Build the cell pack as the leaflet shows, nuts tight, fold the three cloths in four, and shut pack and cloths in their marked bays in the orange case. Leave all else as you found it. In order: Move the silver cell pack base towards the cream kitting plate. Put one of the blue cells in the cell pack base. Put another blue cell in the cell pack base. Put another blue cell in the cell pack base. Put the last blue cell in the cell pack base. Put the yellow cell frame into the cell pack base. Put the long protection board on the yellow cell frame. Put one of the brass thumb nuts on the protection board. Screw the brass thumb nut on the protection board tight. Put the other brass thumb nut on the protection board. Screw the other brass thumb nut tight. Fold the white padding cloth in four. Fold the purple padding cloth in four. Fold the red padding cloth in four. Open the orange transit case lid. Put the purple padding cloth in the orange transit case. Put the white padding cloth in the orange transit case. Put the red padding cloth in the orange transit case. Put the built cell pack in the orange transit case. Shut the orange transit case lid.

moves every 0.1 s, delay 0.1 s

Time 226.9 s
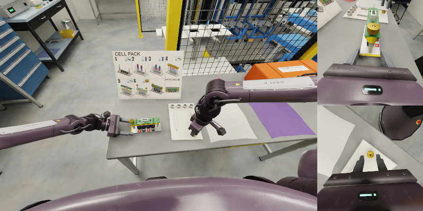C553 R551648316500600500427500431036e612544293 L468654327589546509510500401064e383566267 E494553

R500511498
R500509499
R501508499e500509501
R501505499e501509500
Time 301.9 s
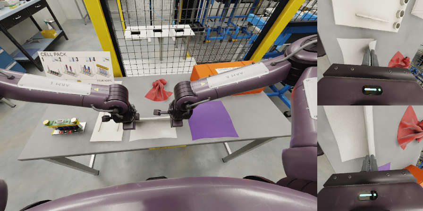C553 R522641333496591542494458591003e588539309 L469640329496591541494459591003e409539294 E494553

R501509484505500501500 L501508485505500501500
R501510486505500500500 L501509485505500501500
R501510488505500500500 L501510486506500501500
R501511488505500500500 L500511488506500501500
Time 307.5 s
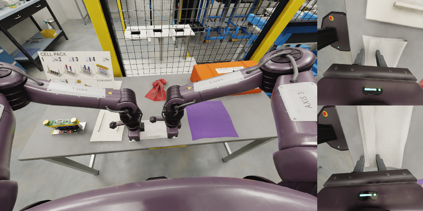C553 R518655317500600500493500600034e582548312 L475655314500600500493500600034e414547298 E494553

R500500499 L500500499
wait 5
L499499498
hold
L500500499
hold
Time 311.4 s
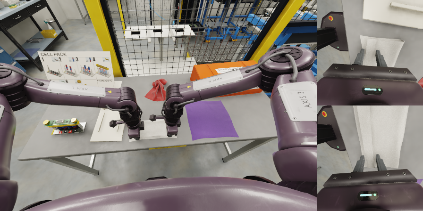C553 R518655319500600500493500600034e581547312 L474654316500600500493500600034e413548298 E494553

hold
R501501498 L500501498
R501502497 L500502497
R500502496 L501503496
R500502496 L501502497
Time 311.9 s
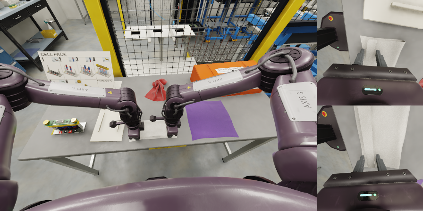C553 R518655319500600500493500600034e581548312 L474655315500600500493500600034e413548298 E494553

R500501496 L500501496e502497501
R501500496 L500499495e503497501
R501499496 L501497496
R500497496 L500497496
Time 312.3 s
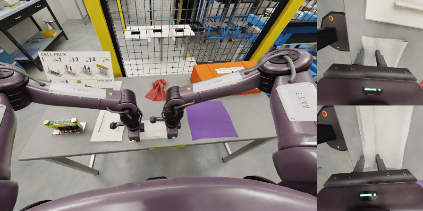C553 R518656317500600500493500600034e581548312 L475656314500600500493500600034e414548298 E494553

R500496497 L500496497
R500496497 L500495497
R500495497 L500496498
R500495498 L500497498
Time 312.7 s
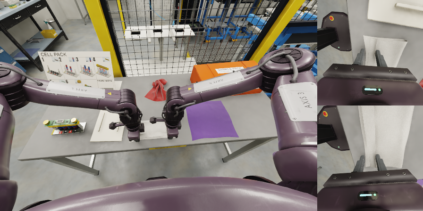C553 R518655316500600500493500600034e582548312 L475654313500600500493500600034e413547298 E494553

hold
hold
hold
R500497496 L500497497
R501495494 L501494495
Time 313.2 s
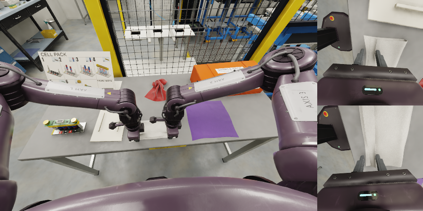C553 R518654316500600500493500600034e582547312 L475654313500600500493500600034e413547297 E494553

R501494493 L501494493
R501495493 L500495492
R501497492 L500497492
R501499492 L501499492
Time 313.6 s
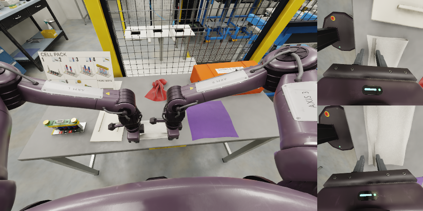C553 R518652314500600500493500600034e583546312 L475652311500600500493500600034e412546297 E494553

R501500492 L501501492
R501502492 L501502492
R500503492 L500503492
R500503493 L500503493
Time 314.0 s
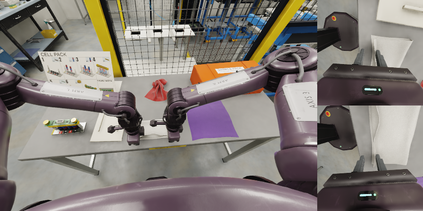C553 R519652311500600500493500600034e583547312 L475652307500600500493500600034e412546297 E494553

R501504493 L500504493
R501504493 L501504493
R501502495 L501502495
hold
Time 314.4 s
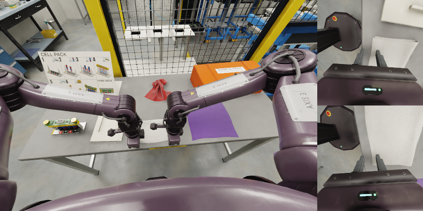C553 R519654308500600500493500600034e583548312 L476654305500600500493500600034e412548297 E494553

hold
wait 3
R499499500
hold
hold
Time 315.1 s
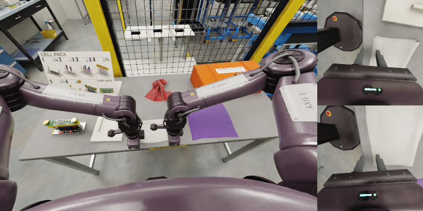C553 R519654308500600500493500600034e583548312 L476654304500600500493500600034e412548297 E494553

hold
R500497499500500500503e496494501 L500496499500499500503
R500493499500499500508e498493500 L501492499500499500508
R499486500501498500500 L502487499501498500500
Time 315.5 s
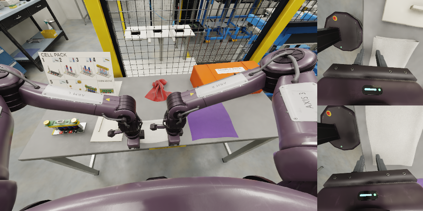C553 R519654308500600500493500600034e582548312 L476654304500600500493500600034e412548297 E494553

R499481500500497500514 L501482499500497500514
R498479501500497500500 L502479500500497500500
R498481501500497500500 L502481500
R499486500 L502485500500498500500
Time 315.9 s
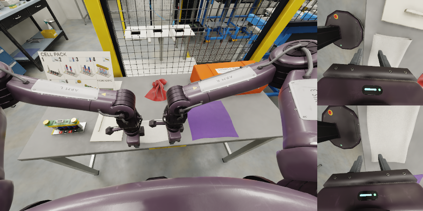C553 R518645309500600500489500599048e584543311 L476645305500600500489500599048e411544296 E494553

R499491500500499500500 L501490499e500492499
R500495500
R500498499500500500503 L500499499500500500503
hold
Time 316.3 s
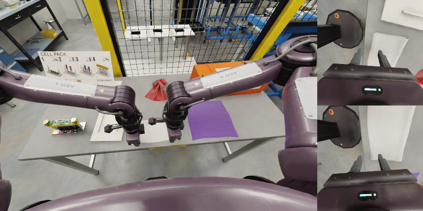C553 R518641309500600500487500599048e584540310 L477641305500600500487500599048e411540296 E494553

hold
hold
hold
hold
B500498503
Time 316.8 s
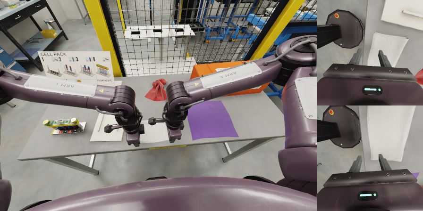C553 R518642309500600500487500599051e584540310 L477642305500600500487500599051e411540296 E494553

B501493512
L501499499 B502484526
B504476539
B505469549
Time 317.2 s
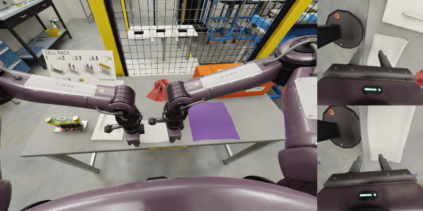C553 R518641309500600500487500599051e585540311 L477642305500600500487500599051e412540296 E494553

B507463558
B508458566
B508455571
B508455573
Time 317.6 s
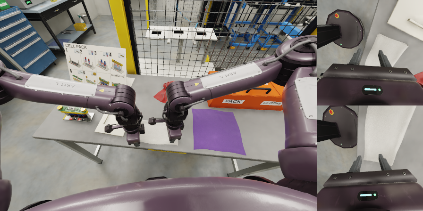C553 R518642309500600500487500599051e584540311 L477641305500600500487500599051e411540296 E494553

B509455573
B509456571
B508459566
B506465557
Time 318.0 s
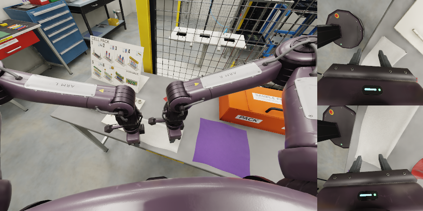C553 R518642309500600500487500599051e584540313 L477641305500600500487500599051e411540294 E494553

B505471547
B504477537
B502485524
R499499499 B501493511
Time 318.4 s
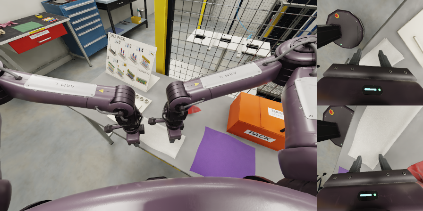C553 R518642309499600500487500599051e583540310 L477641305500600500487500599051e410540296 E494553

hold
hold
hold
hold
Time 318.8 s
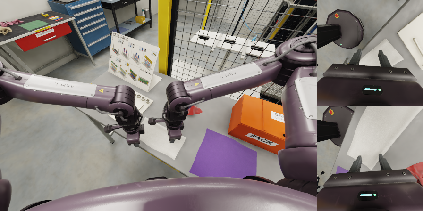C553 R518641309500600500487500599051e584540310 L477641305500600500487500599051e411540296 E494553

hold
R502500500500498500500 L504500498500498500500
R504500500500495501500 L507500496501495500500
R507500501500492501500 L513500494501492500500
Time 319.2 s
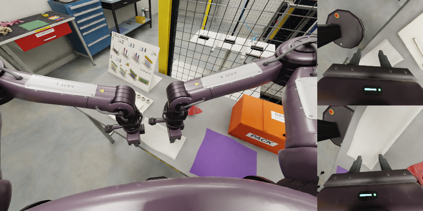C553 R518642309500600500486500599051e584540310 L477642305500600500486500599051e412541296 E494553

R509500503500488501503 L520500491502488500503
R511500504500485502500 L524501490502485500500
R514501504499484502500 L526501489502484500500
R514502504499483502500 L528501488502483500500
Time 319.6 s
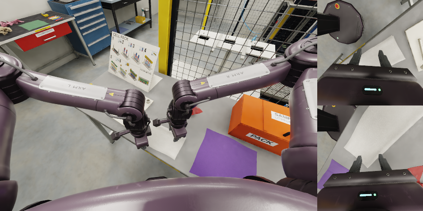C553 R522642311497600500469500595051e590540308 L485642302500600502469498595051e418543299 E494553

R513502504500482502504 L528502488502483499500e530505509
R512504504501482502500 L527504489502483499500e533497508
R511506503501483502500 L527506490502483500500e535498507
R510509501501483502500 L527509490502483500500e535507505
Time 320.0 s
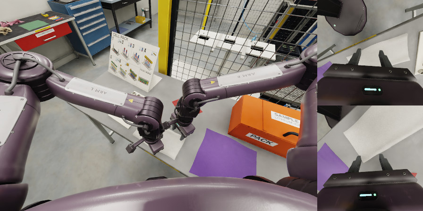C553 R528644313495600498444499583055e596540305 L497644297500600505445496584054e432545304 E494553

R509512501501483502500 L528512491502483500500e532514504
R508513501502483501500e506508497 L528512492501483500500e533516503
R507513500503483501500e508514496 L527513492501484500500
R506512498502485501500e508513496 L524512492501486499500
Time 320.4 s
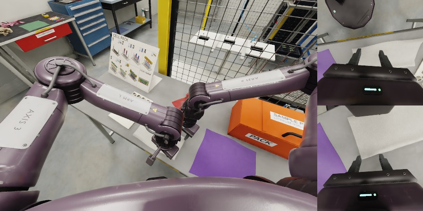C553 R532649314493600498425496566055e599542303 L510649293497600507425493566054e448550305 E494553

R504508499501488501500 L521508493501488499500
R503506499501492501500 L513507495501491500500
R501503500501496500500 L507504497501494500500
L504501498
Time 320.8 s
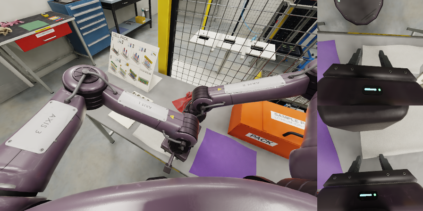C553 R534653314491600499414493550055e602545301 L519653291496600508414493551054e457555304 E494553

L501500499
R499499499500500500500
hold
hold
R498501497 L497502499
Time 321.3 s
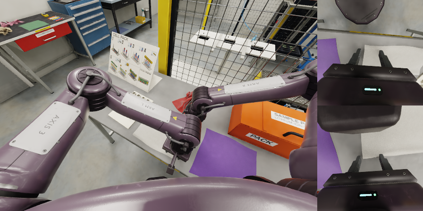C553 R535653314491600499413493549055e602545301 L520654291496600508413493549054e459555304 E494553

R496504496 L496505500
R495505496 L495506501500500499500
R495504497 L494505502
R494502499 L494502502
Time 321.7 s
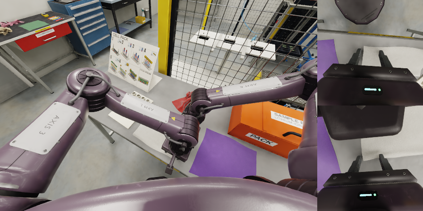C553 R533655313491600499413493549055e601546302 L519655291497600508413493549054e458556304 E494553

R493500501 L494499502
R494497501 L493497502
R496494500 L495494501
R497492500 L497493500
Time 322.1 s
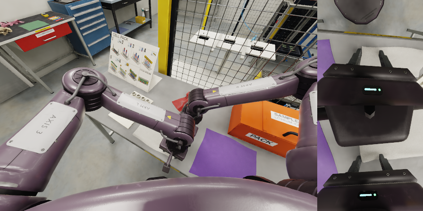C553 R531655314491600499413493549055e599546304 L517655292497600508413494549054e455556305 E494553

R497493500 L497493500
R498495500
hold
hold
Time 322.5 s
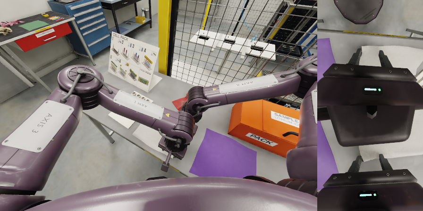C553 R530653314491600499413493549055e599545304 L516653293497600508413493549054e454555305 E494553

hold
R497497500 L498497500
R495495501 L495495501
R494496502 L493495502
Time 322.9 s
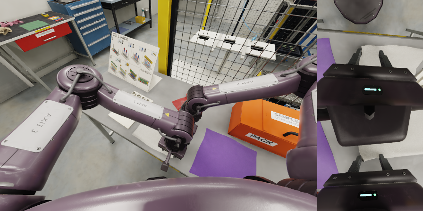C553 R530652314491600499413493549055e598545304 L516652293497600508413493549054e453554305 E494553

R493498502 L493498502
R494501502 L494501502
R496503501 L496503501
R497502500 L498503500
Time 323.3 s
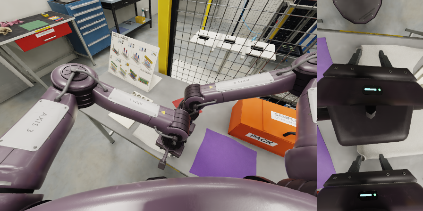C553 R527652316492600498413493549055e596545305 L513652294497600508413493549054e451554305 E494553

hold
hold
hold
hold
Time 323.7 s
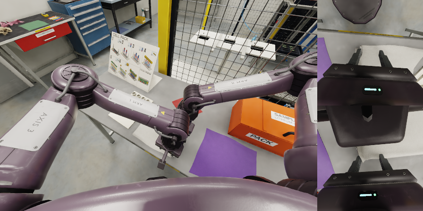C553 R527653316491600499413493549055e595546306 L513653294497600508413493549054e451554305 E494553

R499501499 L504499498501500499500
R499503500 L510499496502500499500
R499503500 L512501495
L511503494
L507505495
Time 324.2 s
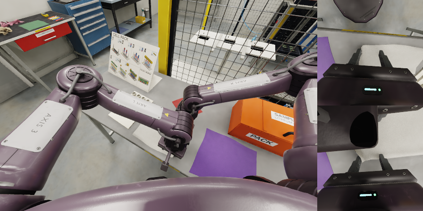C553 R527654316491600499413493549055e595546306 L517653293498599510413493549054e455555305 E494553

R499500498 L502507496
L498506499
L496503501
L495500502
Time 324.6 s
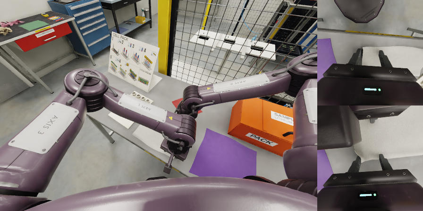C553 R527654316491600499413493549055e595546306 L519656292498600510413493549054e456557304 E494553

L494499503e496495501
L494497503
L495495501
L495495500
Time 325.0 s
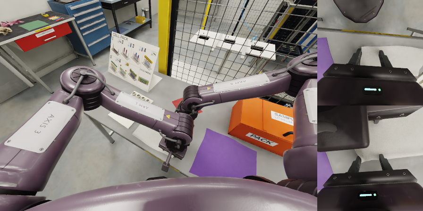C553 R527654316491600499413493549055e595546306 L516655294498600510413493549054e454555305 E494553

L495497501
L494499502
L494500502
L496500501
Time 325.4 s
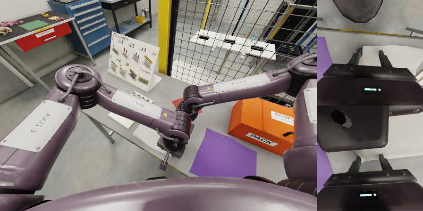C553 R527654316491600499413493549055e595546306 L515654295498600510413493549054e452554305 E494553

hold
hold
R501499498500500500492 L501500498500500499493
R503500497500500499483 L503500497500500499484
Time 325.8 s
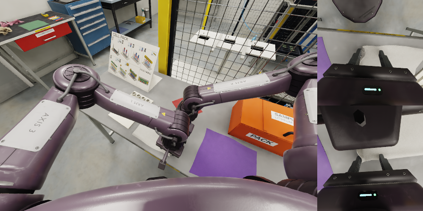C553 R527654316491600499413493549055e595546306 L514654295498600510413493549054e452554305 E494553

R504500497 L504500496500500499500
R504500496499500499475 L504500496499500498476
R504500496499500499500 L504500496
R503500497500500498490 L504500496500500499490
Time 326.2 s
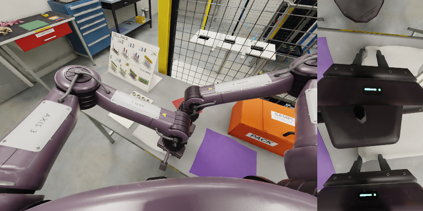C553 R529654315493600498413495549034e596546305 L516654294500600509413496549030e452555305 E494553

R503500497500500498490 L504500496500500499500
R504500496499500499490 L504500496499500498492
R504500496499500499490e500497500 L504500496
R504499497 L504500497500500499493
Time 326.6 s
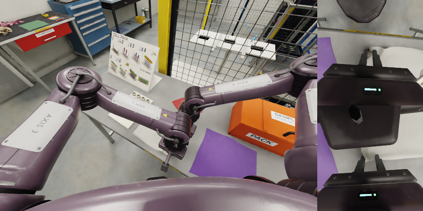C553 R531654314494600497413497549029e596546305 L518655293502600508413498549013e452556305 E494553

R502499497500500499490 L503500497500500499495
R502500498500500499490 L502500498500500500495
R501500498500500500490 L501499498
R501499498500500500500 L501499498
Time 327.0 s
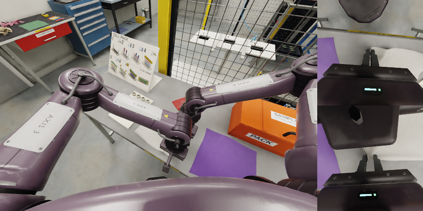C553 R532655313496600496413498549020e596546305 L520655292503600508413498549003e453557305 E494553

R501499498500500500493
R500499499500500500495
R499499499500500500495 L499500499
hold
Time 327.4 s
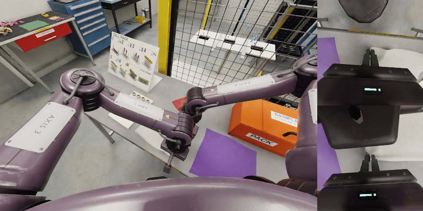C553 R533654313495600496413498549004e597546305 L520655292502600508413498549002e454557305 E494553

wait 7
L498500499
hold
hold
hold
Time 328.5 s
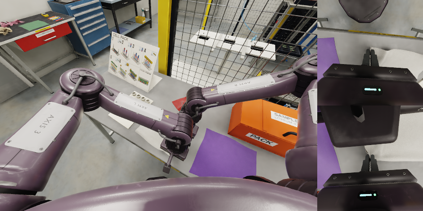C553 R533654313495600496413498549004e597546305 L520655292503600508413498549002e454557305 E494553

R498498500500500499500 L498498500
R496495501 L495495502500500499500
R492490504500500499500 L492490504
R488486506 L489486505499500498500
R485484506499500498500 L486484506
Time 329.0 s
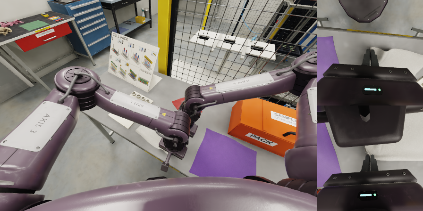C553 R530651314496600496413499549003e594544306 L517652293504600507413500549002e448554305 E494553

R484482507 L484482507499500498500
R484481508499500498500 L484482508499500498500
R484483508499500498500 L484483508498500498500e477488498
R483484508499500498500 L483484508e475487496
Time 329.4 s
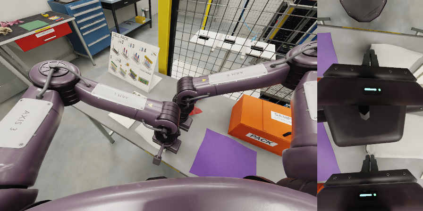C553 R525645317499600495413502549003e589541308 L512646296506600506413503549002e440551305 E494553

R483485508499500497500e478493506 L482485508499500498500e474490496
R484487508e477494506 L483487508499500498500
R485488508499500498500e481493505 L485488508499500498500
R489493504 L489493504
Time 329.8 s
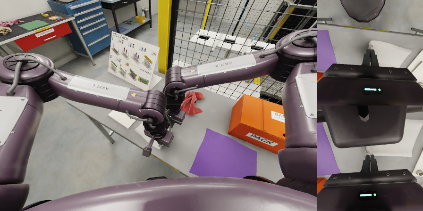C553 R518638322502600493413505549003e581537311 L505639301509599504413506549002e429546303 E494553

R493495502 L493496502
L498498501500500500500
R500499499 L500499500
hold
